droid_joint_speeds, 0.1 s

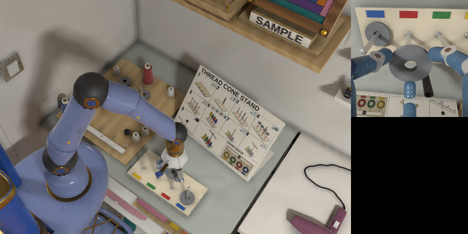R joints 42 18 -6 122 4 39 -111, 318 -272 153, 1 0 -100, 49 87 1, 53, tips 0 -33 146, 31 17 146, -30 18 146. Torso joints 581. Base. Camera -275 -647 1439, 50 32 -80, 59 -81 4

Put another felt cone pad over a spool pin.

[-0.05, 0.07, -0.03, 0.03, -0.02, -0.09, 0.13, 0.73, 0.000, 0.000, 0.000, 0.000, 0.000, 0.000, 0.000, 0.000, 0.000, 0.000, 0.000, 0.000, 0.00]
